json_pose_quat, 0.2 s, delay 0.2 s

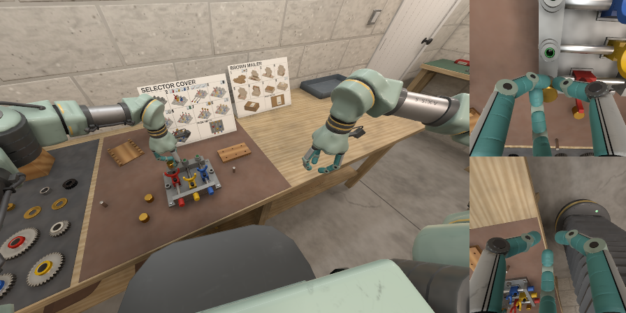R 371 -347 990, 0 0 -100, -88 47 0, 24, tips 0 -20 147, 17 10 147, -17 10 147. L 576 139 896, 0 -1 -100, -70 -71 1, 14, tips 0 16 144, 12 3 142, 11 -12 132. Base. Head -12 46. Camera 106 -22 1378, 67 -15 -73, -21 -98 0
{"right": {"position": [0.371, -0.347, 0.990], "rotation": [0.002, -0.514, 0.858, 0.001], "gripper": 0.024, "thumb": [0.000, -0.020, 0.147], "index": [0.017, 0.010, 0.147], "middle": [-0.017, 0.010, 0.147]}, "left": {"position": [0.576, 0.139, 0.896], "rotation": [0.003, 0.925, -0.381, -0.001], "gripper": 0.014, "thumb": [0.000, 0.016, 0.144], "index": [0.012, 0.003, 0.142], "middle": [0.011, -0.012, 0.132]}, "base": [0.000, 0.000, 0.000], "head": [-0.215, 0.806]}

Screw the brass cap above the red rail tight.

{"right": {"position": [0.371, -0.344, 0.991], "rotation": [0.001, -0.515, 0.857, 0.000]}, "left": {"position": [0.574, 0.146, 0.894], "rotation": [0.003, 0.926, -0.378, -0.004], "gripper": 0.036, "thumb": [0.000, 0.025, 0.145], "index": [0.022, -0.014, 0.146], "middle": [-0.022, -0.018, 0.146]}, "base": [0.000, 0.000, 0.002]}
